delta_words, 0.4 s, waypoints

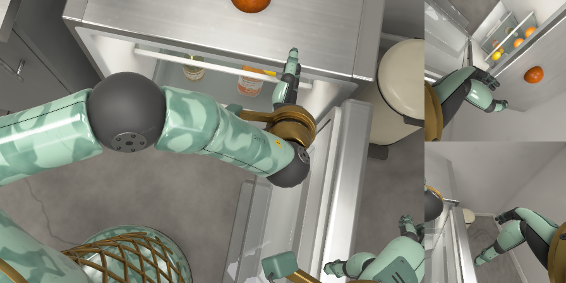R 179 493 -1, 4 98 18, 87 -13 48, 81, tips 13 -10 103, 18 89 104, 3 90 105. L 125 609 267, 20 0 98, -11 -99 2, 34, tips 13 -16 104, 18 -62 106, 4 -63 105. Camera 1534, 1 97 23, 100 -1 0

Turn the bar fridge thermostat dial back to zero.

R left 2 down 96 L right 4 down 96 near 3 tipnear 1 cw 1 tipleft 7 open 1t500500500i500500500m500500500
